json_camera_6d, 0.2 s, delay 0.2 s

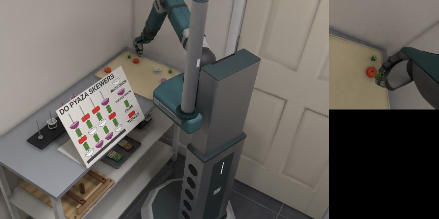R -148 -332 2265, -5 74 67, -41 -62 66, 12, tips 15 33 124, 21 62 126, 4 59 124. Base. Camera 1345, 5 -75 -66
{"arm": {"position": [-0.148, -0.332, 2.265], "rotation": [-0.910, 0.239, -0.339, -0.412, -0.624, 0.665], "gripper": 0.012, "thumb": [0.015, 0.033, 0.124], "index": [0.021, 0.062, 0.126], "middle": [0.004, 0.059, 0.124]}, "base": [0.000, 0.000, 0.000]}

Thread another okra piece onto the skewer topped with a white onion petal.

{"arm": {"position": [-0.212, -0.308, 2.192], "rotation": [-0.840, 0.330, -0.431, -0.541, -0.574, 0.614], "gripper": 0.000, "thumb": [0.017, 0.041, 0.122], "index": [0.021, 0.056, 0.124], "middle": [0.004, 0.059, 0.125]}, "base": [0.000, 0.000, 0.000]}
